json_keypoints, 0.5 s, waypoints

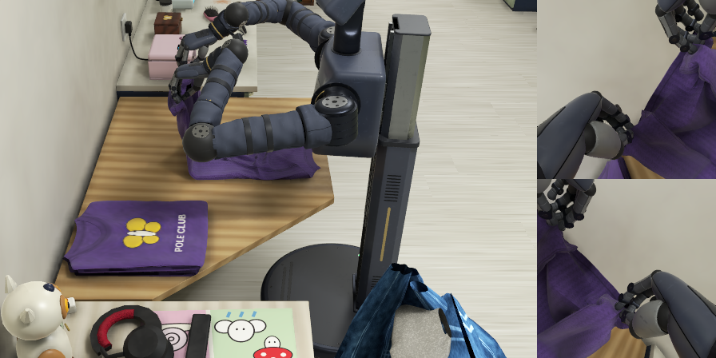R 518 -184 975, 30 0 -95, 86 43 27, 0, tips 15 47 121, 26 55 125, 5 57 125, -12 51 122, -28 53 109. L 497 2 974, 30 7 -95, -93 24 -27, 0, tips 15 -48 121, 19 -60 126, 4 -55 124, -12 -52 122, -28 -53 109. Base. Camera 123 1641 1859, 6 -82 -57, -100 -9 2
{"right": {"points": [481.7, -183.8, 1089.0, 509.6, -188.2, 971.9, 526.8, -179.5, 977.4], "thumb": [14.9, 47.5, 120.7], "index": [26.3, 54.8, 124.7], "middle": [4.6, 57.1, 125.1], "ring": [-12.5, 50.8, 122.0], "little": [-28.0, 53.2, 109.4]}, "left": {"points": [461.5, -6.3, 1088.8, 487.7, 4.3, 971.7, 506.3, -0.6, 977.2], "thumb": [15.1, -47.7, 120.8], "index": [19.3, -60.1, 125.9], "middle": [3.5, -55.5, 124.3], "ring": [-12.1, -51.5, 121.6], "little": [-27.8, -53.1, 109.3]}, "base": [0.0, 0.0, 0.000]}

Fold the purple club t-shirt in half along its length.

{"right": {"points": [473.7, -184.8, 1095.0, 502.3, -189.5, 978.2, 519.4, -180.8, 983.7], "thumb": [19.4, 71.4, 107.1], "index": [20.1, 38.4, 116.9], "middle": [4.5, 47.6, 120.5], "ring": [-12.5, 51.2, 122.0], "little": [-27.9, 53.2, 109.4]}, "left": {"points": [453.9, -7.6, 1094.8, 481.0, 3.5, 978.0, 499.6, -1.4, 983.5], "thumb": [19.2, -72.1, 106.8], "index": [19.7, -37.9, 116.6], "middle": [4.2, -47.9, 120.4], "ring": [-12.1, -52.3, 121.6], "little": [-27.7, -53.5, 109.3]}}
